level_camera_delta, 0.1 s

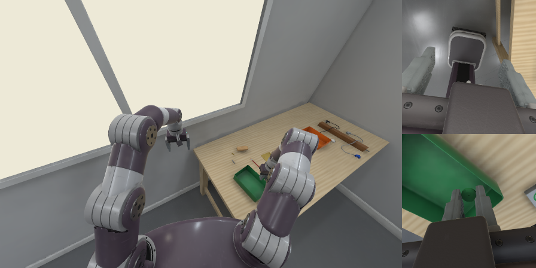R 400 807 407, -1 100 0, 99 1 -12, 21. L -123 584 474, 0 100 0, 99 0 13, 94. Base. Camera 908, 0 71 71, 100 0 0

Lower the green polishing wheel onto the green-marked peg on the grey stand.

R545500469499500499494 L500500500500500500500 B500500500
